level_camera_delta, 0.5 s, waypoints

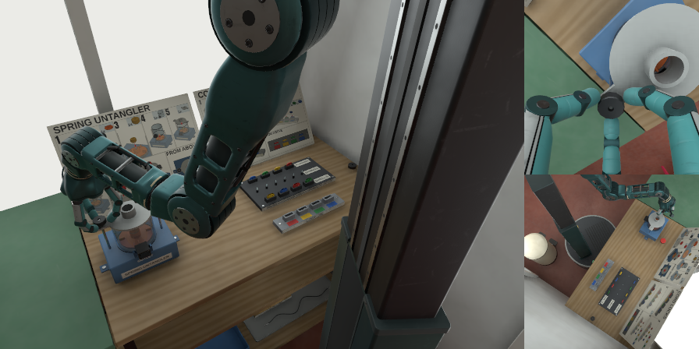R -387 595 615, 0 100 1, 77 1 -64, 31, tips 0 -23 152, 21 12 152, -21 12 152. Base. Camera 759, 0 60 80, 100 0 0

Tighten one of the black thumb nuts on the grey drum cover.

R500500499500526500480t500510497i488494495m511493495 B500500500
